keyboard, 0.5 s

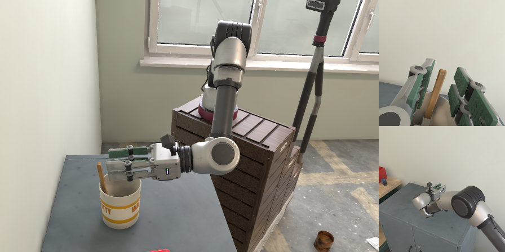R -126 468 610, -99 13 -8, -8 -1 100, 34. Camera 1536, 5 50 87, 100 -10 0

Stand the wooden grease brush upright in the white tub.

> d54 r52 w5 z34
